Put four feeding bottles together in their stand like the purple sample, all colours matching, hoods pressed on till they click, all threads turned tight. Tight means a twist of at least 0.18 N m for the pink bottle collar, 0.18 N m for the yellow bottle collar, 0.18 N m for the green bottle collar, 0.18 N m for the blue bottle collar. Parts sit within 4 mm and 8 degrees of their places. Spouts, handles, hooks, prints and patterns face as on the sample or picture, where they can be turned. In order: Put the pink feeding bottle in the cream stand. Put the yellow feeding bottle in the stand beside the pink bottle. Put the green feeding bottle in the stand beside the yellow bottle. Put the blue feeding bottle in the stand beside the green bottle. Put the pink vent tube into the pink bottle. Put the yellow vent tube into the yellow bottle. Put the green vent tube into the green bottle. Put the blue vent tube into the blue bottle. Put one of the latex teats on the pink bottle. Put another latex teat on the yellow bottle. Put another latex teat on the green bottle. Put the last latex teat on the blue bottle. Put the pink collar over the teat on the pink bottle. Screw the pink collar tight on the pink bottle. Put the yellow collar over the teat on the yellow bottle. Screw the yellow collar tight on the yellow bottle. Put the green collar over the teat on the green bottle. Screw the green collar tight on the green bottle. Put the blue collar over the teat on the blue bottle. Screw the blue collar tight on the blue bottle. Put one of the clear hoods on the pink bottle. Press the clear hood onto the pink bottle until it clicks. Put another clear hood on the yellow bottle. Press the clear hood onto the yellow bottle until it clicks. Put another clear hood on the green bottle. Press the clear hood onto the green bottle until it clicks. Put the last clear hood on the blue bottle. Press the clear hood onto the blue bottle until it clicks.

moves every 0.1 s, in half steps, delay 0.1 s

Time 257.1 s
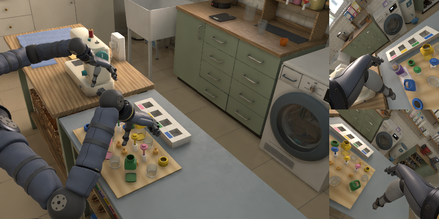C535 R483674460500600500579500561096t515488623i521606624m504606625r487607622l472604602e442666379 L436682568500600500421500439096t515512623i521394624m504394625r487393622l472396602e350661591

hold
R500496500 L500496500
R500484500e500484500 L500484500e500484500
R500468500e499466498 L500468500e500466500
R498454501e501460502 L498454501e500458500
R497446499e505458506 L498446501e502454499
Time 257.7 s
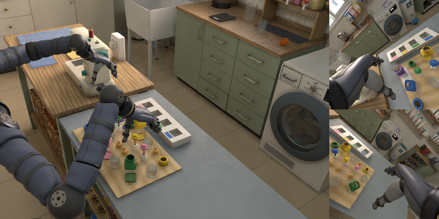C535 R483667460500600500579500561096t515488623i521606624m504606625r487607622l472604602e442660380 L436675568500600500421500439096t515512623i521394624m504394625r487393622l472396602e350655591

R500452500e503460503 L500452500e502456499
R500464500e500464500 L500464500e500464500
R500468500e499466498 L500468500e498466501
R500466500e500466500 L500466500e500466500
R500466500e500466500 L500466500e500466500
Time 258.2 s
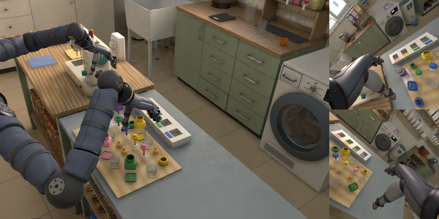C535 R483657460500600500579500561096t515488623i521606624m504606625r487607622l472604602e443651380 L436665568500600500421500439096t515512623i521394624m504394625r487393622l472396602e350646591

R500466500e500466500 L500466500e500466500
R500468500e500468500 L498468501e500468500
R500474500e497468497 L498474501e498472501
Re494474492 L500488500e496480500
hold
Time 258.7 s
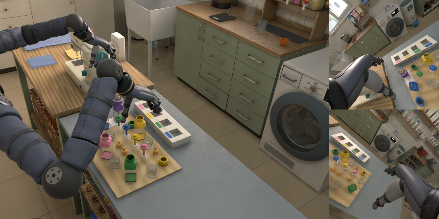C535 R483649460500600500579500561096t515488623i521606624m504606625r487607622l472604602e442642380 L436656568500600500421500439096t515512623i521394624m504394625r487393622l472396602e350637591

hold
R500498500
hold
hold
B500500494
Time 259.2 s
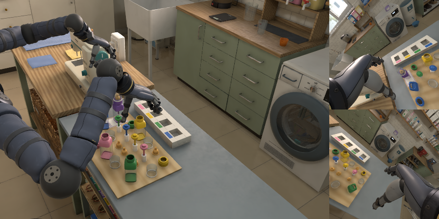C535 R483649460500600500579500561096t515488623i521606624m504606625r487607622l472604602e442641379 L436657568500600500421500439096t515512623i521394624m504394625r487393622l472396602e350636591

B500500482
B500500468
R502500495 L502500495 B500500455
R501500493 B500500445
L502498495 B500500437
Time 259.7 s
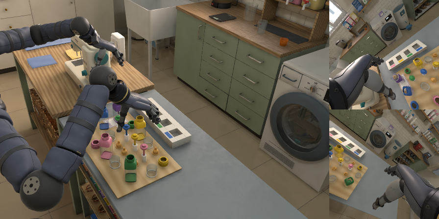C535 R482649443500600500585500552096t515488623i521606624m504606625r487607622l472604602e434641369 L447657556500600500414500448096t515512623i521394624m504394625r487393622l472396602e361636589

B500500431
B500500427
B500500427
B500500429
B500500433
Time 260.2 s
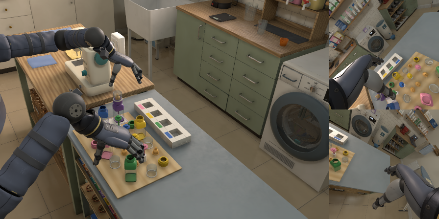C535 R470649403500600500596500527096t515488623i521606624m504606625r487607622l472604602e405640345 L467657521500600500404500473096t515512623i521394624m504394625r487393622l472396602e393636576

B500500440
B500500450
B500500461
B500500473
L500500504 B500500486
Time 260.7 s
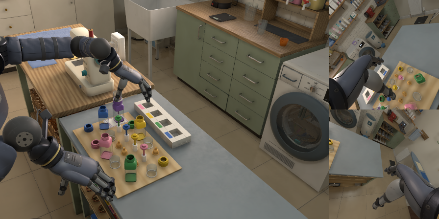C535 R455649376500600500600500507096t515488623i521606624m504606625r487607622l472604602e377640332 L475656492500600500400500493096t515512623i521394624m504394625r487393622l472396602e416636560

R503500505 L499500507 B505500497
B518500501
B533500501
L513508500 B545500501
B549500501
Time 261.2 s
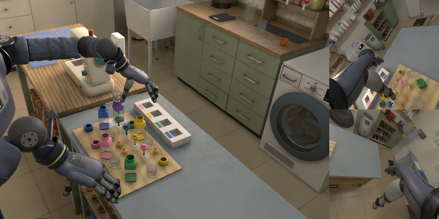C535 R463648376501600500600499506096t515488623i521606624m504606625r487607622l472604602e382641332 L484656492501600500400501494096t515512623i521394624m504394625r487393622l472396602e425636559

B545500500
B534500500
B518500500
hold
R478492499
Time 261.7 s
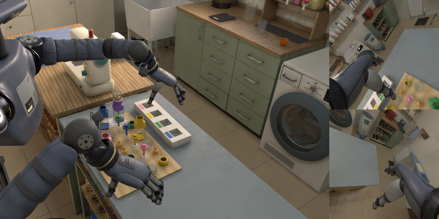C535 R485650377499600500600501506096t515488623i521606624m504606625r487607622l472604602e403641333 L506658493499600500400499494096t515512623i521394624m504394625r487393622l472396602e446636560

hold
hold
hold
hold
hold
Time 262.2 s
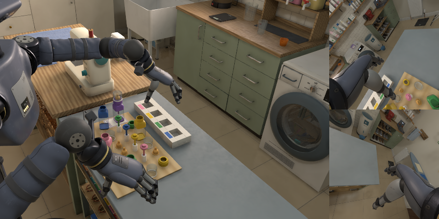C535 R483649377500600500600500506096t515488623i521606624m504606625r487607622l472604602e403641333 L504657493500600500400500494096t515512623i521394624m504394625r487393622l472396602e446636560

hold
hold
hold
hold
Li501500500r500511501l500502501
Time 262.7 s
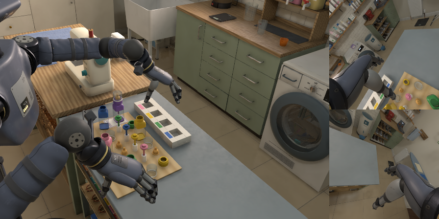C535 R482649377500600500600500506096t515488623i521606624m504606625r487607622l472604602e403641333 L503656493500600500400500494096t515512623i521394624m504394625r487393622l472396602e446636560

Li502500500m501500500r500542494l502524507
Lm502500500r502564467l506554496
Li502500500r503552448l507562468
Lr502525453l504539454
Ll502513465
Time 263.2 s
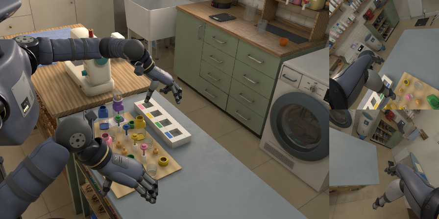C535 R482649377500600500600500506096t515488623i521606624m504606625r487607622l472604602e403641333 L503656493500600500400500494096t515512623i523395624m506394625r490460582l478458588e446636560

Ll501500485
Lt500499500i500501500m500501500r500499497l501499493
L498490501500502500500t500491501i500512501m500509500
L498474501500504500500t500489501i500515501m500512500
L478488506500514500500t500485501i500513500m500512500
